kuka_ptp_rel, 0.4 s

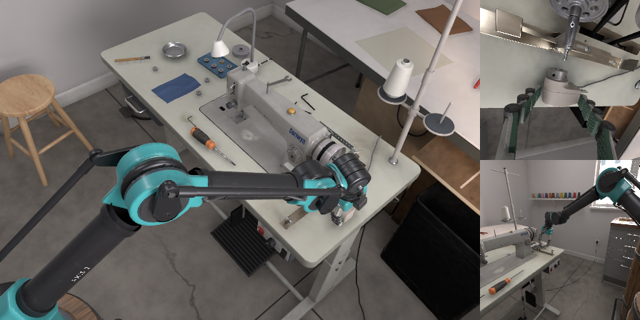R joints 106 49 119 5 71 73, -2 -879 33, 0 -33 -95, 0 -95 33, 76. Camera -263 -205 1017, 47 -43 -77, -64 -76 3

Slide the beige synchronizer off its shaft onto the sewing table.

PTP_REL {A1 0.10, A2 -1.23, A3 -0.57, A4 0.04, A5 0.00, A6 -0.11}
GRIP(83.9)
